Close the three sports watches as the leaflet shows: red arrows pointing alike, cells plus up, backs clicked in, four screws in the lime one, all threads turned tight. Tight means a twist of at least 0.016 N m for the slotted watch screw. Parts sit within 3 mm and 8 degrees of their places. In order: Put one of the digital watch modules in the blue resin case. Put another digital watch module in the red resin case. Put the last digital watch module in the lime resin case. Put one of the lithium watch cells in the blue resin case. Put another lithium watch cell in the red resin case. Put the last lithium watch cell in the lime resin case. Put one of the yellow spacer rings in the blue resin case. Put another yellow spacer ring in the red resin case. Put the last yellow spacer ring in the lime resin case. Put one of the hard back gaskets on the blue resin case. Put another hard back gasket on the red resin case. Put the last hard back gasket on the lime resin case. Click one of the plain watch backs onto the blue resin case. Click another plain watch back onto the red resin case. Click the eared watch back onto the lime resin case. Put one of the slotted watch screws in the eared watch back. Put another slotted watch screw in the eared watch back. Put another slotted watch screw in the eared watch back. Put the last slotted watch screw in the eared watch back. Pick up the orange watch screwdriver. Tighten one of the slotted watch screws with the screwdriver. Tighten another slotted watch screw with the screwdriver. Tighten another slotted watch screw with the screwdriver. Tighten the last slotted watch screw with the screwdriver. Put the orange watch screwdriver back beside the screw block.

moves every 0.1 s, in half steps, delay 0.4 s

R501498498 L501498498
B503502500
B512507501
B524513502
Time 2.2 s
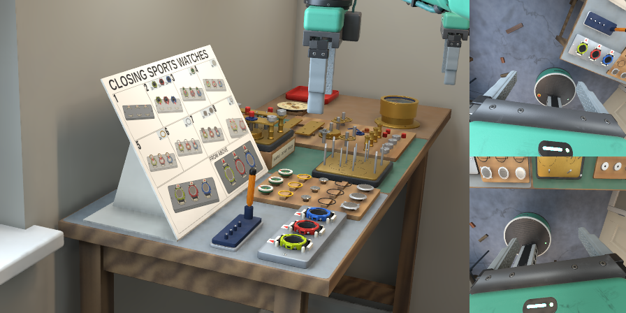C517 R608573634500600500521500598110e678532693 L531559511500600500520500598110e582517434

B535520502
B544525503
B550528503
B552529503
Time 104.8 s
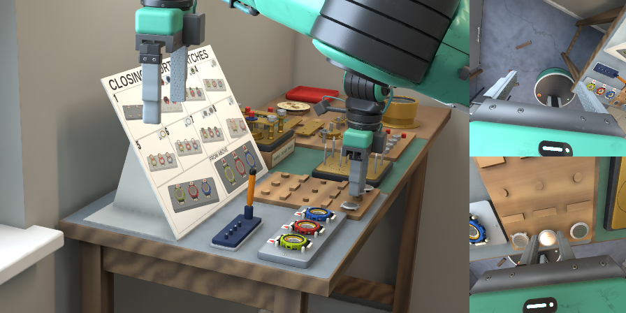C517 R562624607500600500540500592034e617545677 L480559490500600500518500598110e532517414

R448502431e406492450
R463508451e434502462
R479512471e459506475
R492510487
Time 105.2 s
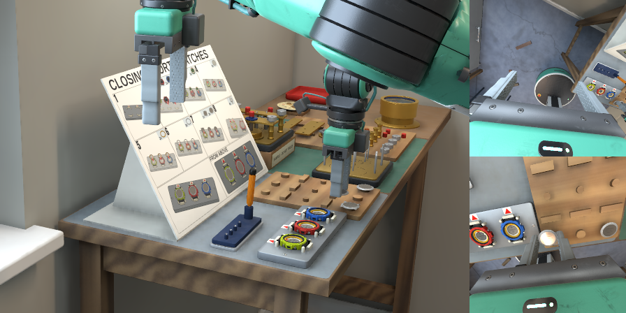C517 R548622590500600501540499592034e591540667 L479559490500600500518500598110e532517415

hold
hold
hold
hold
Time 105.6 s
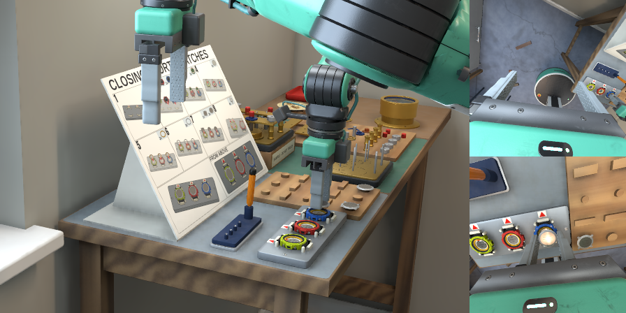C517 R542624583500600501540499592034e581540661 L479559490500600500518500598110e532517414

hold
R502498501
hold
hold
hold
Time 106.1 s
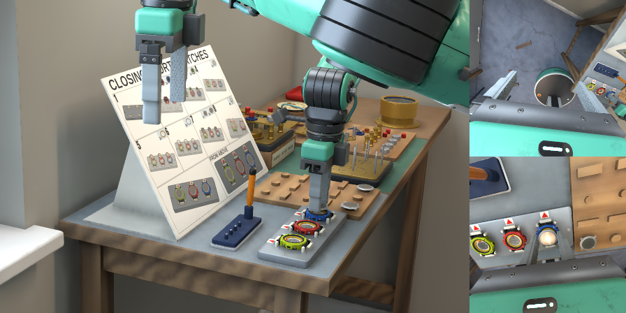C517 R542624583500600501540499592034e582540661 L479559490500600500518500598110e532517414

R502504501
R502510501
R503510499
R501508498
hold
R503500499
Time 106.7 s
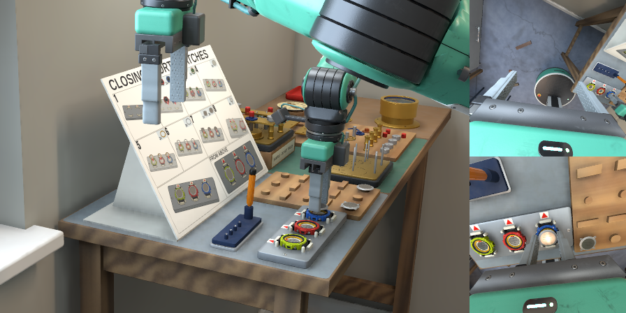C517 R542625583500600501540499592034e582541661 L480559490500600500518500598110e532517414

hold
hold
R503500499500500500508
hold
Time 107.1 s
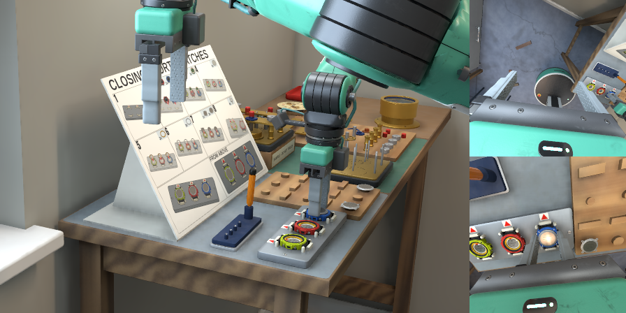C517 R542626583500600501540500592034e581541661 L480559490500600500518500598110e532517414

hold
hold
hold
R500492500
R502486501500500500466
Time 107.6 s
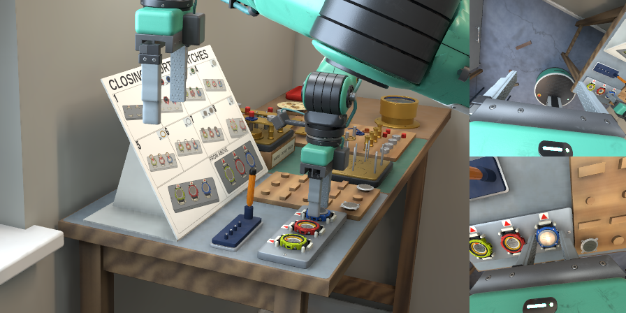C517 R542626583500600500540500592042e581542661 L480559490500600500518500598110e532517414

R502486501
hold
R503498499
hold
hold
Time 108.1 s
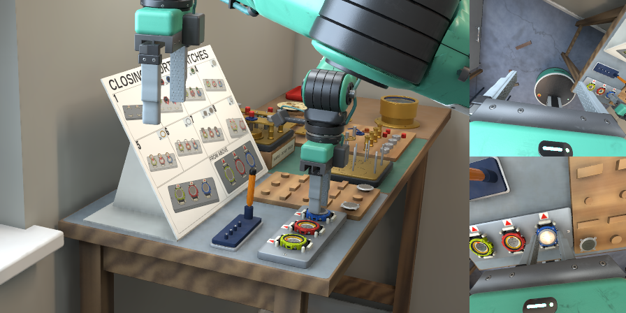C517 R542625583500600500540500592006e582541661 L480559490500600500518500598110e532517414

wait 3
R501502498
R501508498
R501510498
R502508501
R502510501
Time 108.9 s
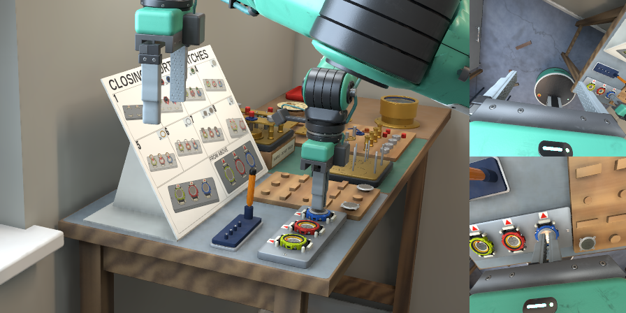C517 R542625583500600500540500592006e582541661 L480559490500600500518500598110e532517414

R502514501
hold
hold
R502516501
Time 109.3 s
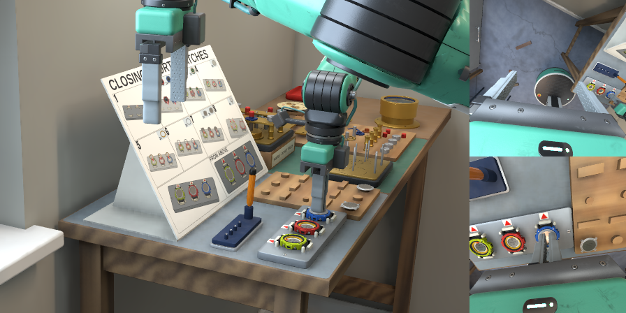C517 R542626583500600500540500592006e582542661 L480559490500600500518500598110e532517414

R502520501
R502522501
R502524501
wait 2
R502508501
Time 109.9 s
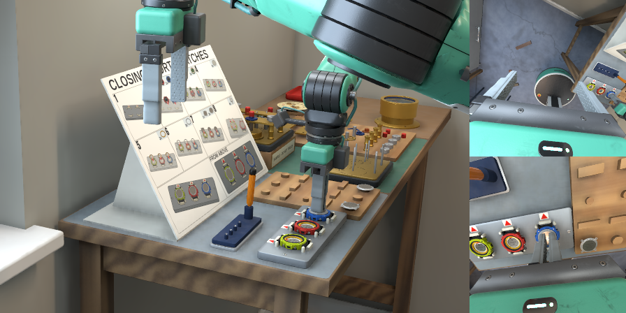C517 R542626583500600500540500592006e582542661 L480559490500600500518500598110e532517415

R503494502
R509482511
R520474524499500502536e532486517
R538478548e563490536
R552488572e593504549
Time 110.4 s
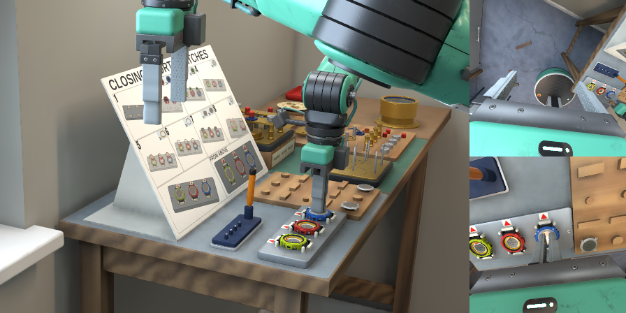C517 R542626583500600500540499592006e582542661 L479559490500600500518500598110e532517415

R562496586e612514549
R564498590
R566500591
R564500587
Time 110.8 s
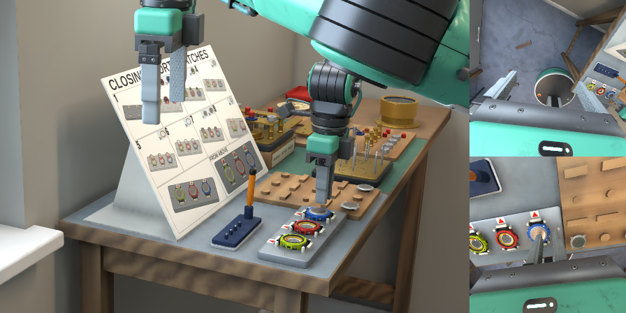C517 R547622591500600500540500592039e596541669 L480559490500600500518500598110e532517414

R560504579
R551508571
R533516547
R517522524
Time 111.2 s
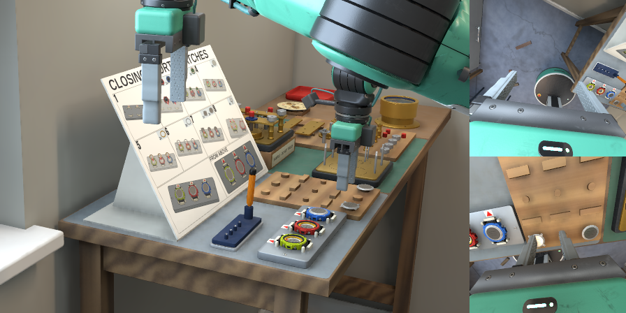C517 R562622613499600499540501592042e625547679 L480559490500600500518500598110e532517414

R507514507
R503504499
R501498498
hold
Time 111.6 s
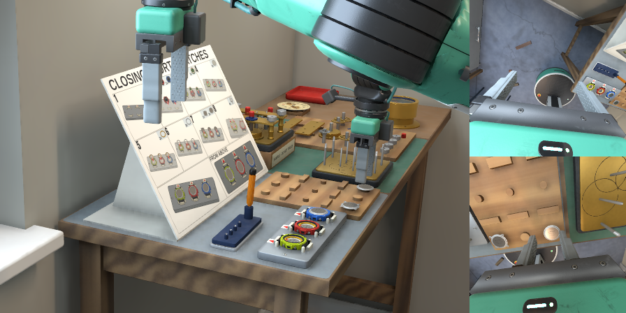C517 R570625624499600499540501592042e642552680 L480559490500600500518500598110e532517415

hold
hold
hold
R501498496
hold
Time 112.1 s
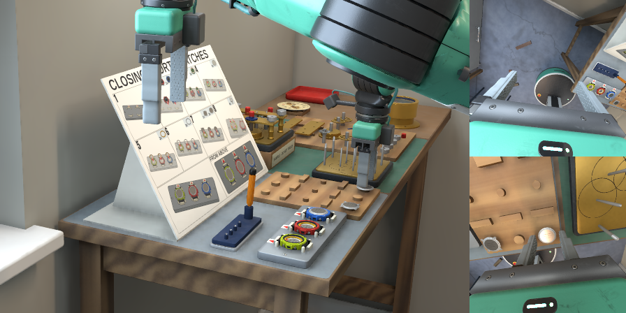C517 R570626624500600500540500592042e642552680 L480559490500600500518500598110e532517415

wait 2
R503504499
R503510499
R501512498
R501508498
hold
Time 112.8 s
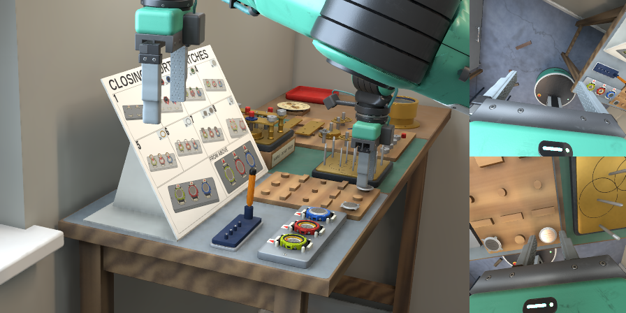C517 R570626624500600500540500592042e642552680 L480559490500600500518500598110e532517415

hold
R501500498501500498490
hold
R501498498
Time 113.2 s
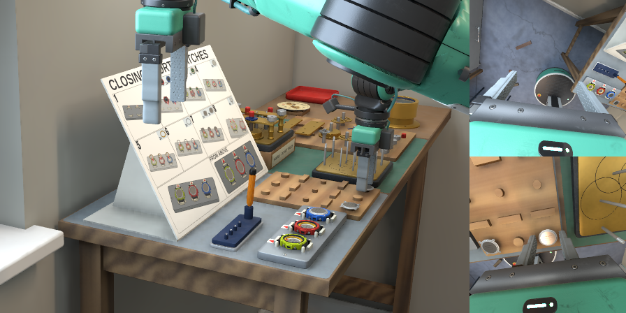C517 R570629624500600500540500592042e641552680 L480559490500600500518500598110e532517415

hold
hold
hold
hold
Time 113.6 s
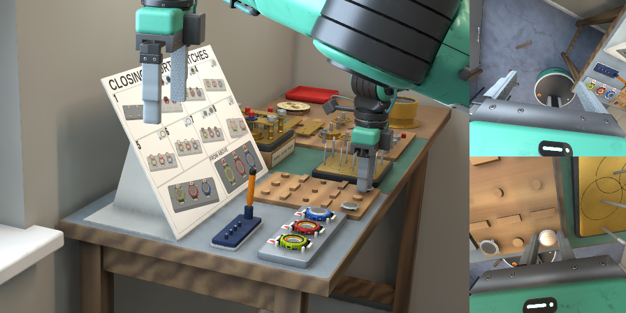C517 R570629624501600500540500592034e641552680 L479559490500600500518500598110e532517415

R499482494
R495468487
R478466461e448474501
R464472436e404462495
R450482420
R447492411
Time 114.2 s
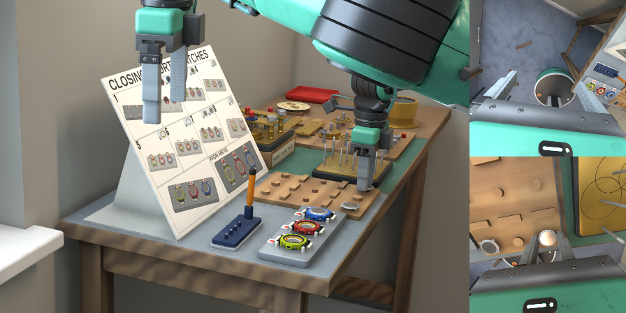C517 R570627624501600500540500592034e640551680 L480559490500600500518500598110e532517415

R447496408
R448498409499500502500
R447498411e377480450
R449498412e384482443
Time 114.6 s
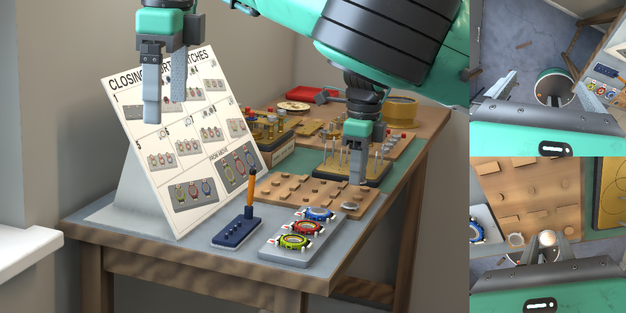C517 R561622610500600501540499592034e616544677 L479559490500600500518500598110e532517415

R447498411e392488438
R449500412e401496435
R453500420e415500437
R461504432e432502444
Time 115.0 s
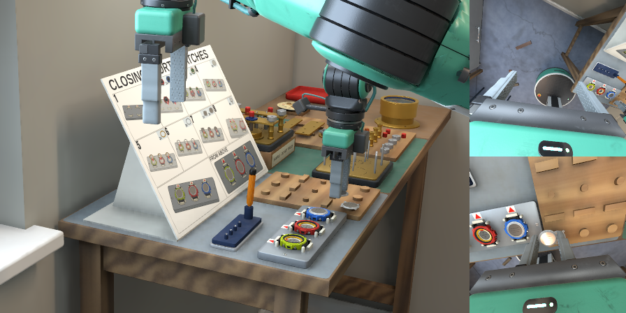C517 R548622588500600501540499592034e589539666 L479559490500600500518500598110e532517414

R473508455
R483510472
R493506488
R499502497
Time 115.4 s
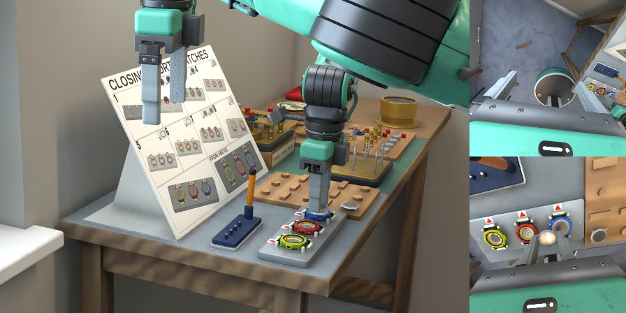C517 R538622571500600501540499592034e571538652 L479559490500600500518500598110e532517414

hold
hold
hold
hold
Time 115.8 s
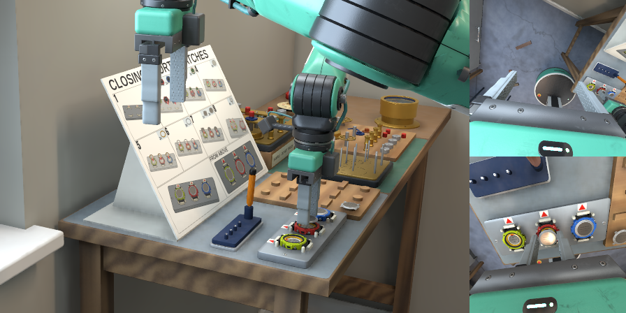C517 R535624567500600500540500592034e567539648 L479559490500600500518500598110e532517414

R503498502
hold
hold
R503500499
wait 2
